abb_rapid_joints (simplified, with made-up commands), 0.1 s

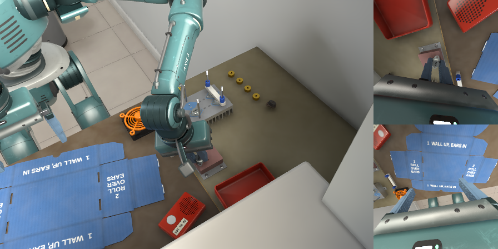R joints 102 12 -84 92 -78 98 -99, 416 12 988, 0 0 -100, 0 -100 0, 110. L joints 91 46 -103 89 79 -89 14, 509 309 825, 0 28 -96, -50 -83 -24, 17. Torso joints 310. Base. Camera 872 148 1459, -57 23 -79, 49 87 -10
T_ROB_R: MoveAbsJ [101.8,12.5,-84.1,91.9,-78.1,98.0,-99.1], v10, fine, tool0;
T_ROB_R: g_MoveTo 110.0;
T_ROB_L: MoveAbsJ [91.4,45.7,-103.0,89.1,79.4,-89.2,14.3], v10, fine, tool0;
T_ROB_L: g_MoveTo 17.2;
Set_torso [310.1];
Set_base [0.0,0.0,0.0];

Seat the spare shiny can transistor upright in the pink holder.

T_ROB_R: MoveAbsJ [101.8,12.3,-84.1,91.7,-78.1,98.0,-99.1], v10, fine, tool0;
T_ROB_L: MoveAbsJ [91.1,48.1,-101.8,88.3,80.2,-87.6,11.2], v100, fine, tool0;
T_ROB_L: g_MoveTo 7.6;
Set_base [0.1,0.0,0.0];
